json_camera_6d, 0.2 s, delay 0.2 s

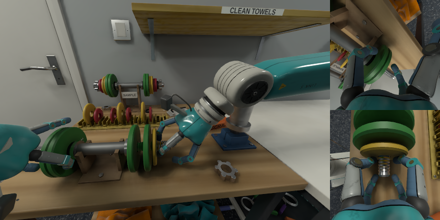R 7 99 288, -60 69 41, 51 -6 86, 51, tips 0 -32 123, 32 0 123, 0 33 123, -32 0 123. L -233 113 222, -4 59 81, 8 81 -59, 126, tips 0 98 106, 30 0 123, 0 -99 106, -30 0 123. Base. Head -14 24. Camera 253, 0 -91 -40
{"right": {"position": [0.007, 0.099, 0.288], "rotation": [-0.615, -0.725, 0.311, 0.508, -0.062, 0.859], "gripper": 0.051, "thumb": [0.000, -0.032, 0.123], "index": [0.032, 0.000, 0.123], "middle": [0.000, 0.033, 0.123], "ring": [-0.032, 0.000, 0.123]}, "left": {"position": [-0.233, 0.113, 0.222], "rotation": [0.996, -0.040, 0.074, 0.076, 0.806, -0.587], "gripper": 0.126, "thumb": [0.000, 0.098, 0.106], "index": [0.030, 0.000, 0.123], "middle": [0.000, -0.099, 0.106], "ring": [-0.030, 0.000, 0.123]}, "base": [0.000, 0.000, 0.000], "head": [-0.248, 0.415]}

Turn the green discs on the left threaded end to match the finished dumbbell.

{"right": {"position": [-0.019, 0.100, 0.286], "rotation": [-0.615, -0.725, 0.311, 0.509, -0.063, 0.859], "gripper": 0.052, "thumb": [0.000, -0.033, 0.123], "index": [0.033, 0.000, 0.123], "middle": [0.000, 0.033, 0.123], "ring": [-0.033, 0.000, 0.123]}, "left": {"position": [-0.232, 0.113, 0.222], "rotation": [0.996, -0.040, 0.074, 0.076, 0.806, -0.587], "gripper": 0.126, "thumb": [0.000, 0.099, 0.104], "index": [0.030, 0.000, 0.123], "middle": [0.000, -0.098, 0.106], "ring": [-0.030, 0.000, 0.123]}, "base": [0.000, 0.000, 0.000], "head": [-0.247, 0.415]}
